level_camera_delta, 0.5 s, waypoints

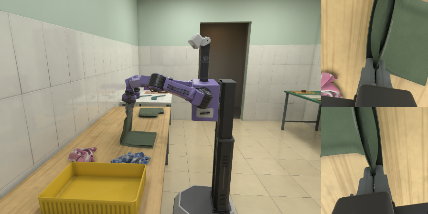R -232 389 1607, -18 98 -6, -98 -17 8, 7. L -243 389 1463, -17 98 9, 98 17 -8, 7. Base. Camera 616, 0 24 97, 100 1 0

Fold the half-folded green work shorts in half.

R490500501500500500499 L490500501500500500499 B493500500
